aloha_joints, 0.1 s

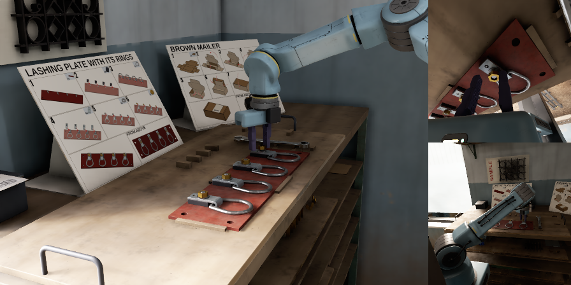R joints 51 64 55 73 -76 81 -165, 628 -273 870, -1 0 -100, -54 -84 0, 32. Torso joints 493. Base. Camera 256 816 1187, 41 -87 -26, -91 -42 -2
[0.899, 1.123, 0.957, 1.274, -1.320, 1.418, -2.876, 0.45, 0.493, 0.000, 0.000, 0.000]

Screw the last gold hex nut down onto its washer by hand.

[0.897, 1.121, 0.955, 1.277, -1.318, 1.416, -2.865, 0.00, 0.493, 0.000, 0.000, 0.000]
